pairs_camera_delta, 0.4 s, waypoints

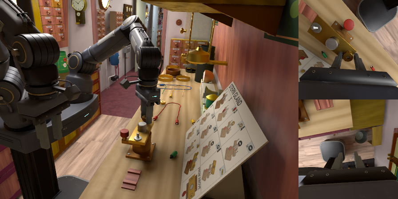R -250 101 507, -5 92 38, -30 35 -89, 33. L -11 68 738, -4 92 38, -43 -36 83, 36. Base. Camera 453, 4 -92 -38

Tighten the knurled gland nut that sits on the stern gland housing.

R: position x=-1 y=+0 z=+0 rotation rx=+0.1 ry=+0.4 rz=-0.2 | L: position x=-1 y=-1 z=-1 rotation rx=+2.4 ry=-48.7 rz=-20.0 | base forward=+1 left=+0 turn_left=+0.0
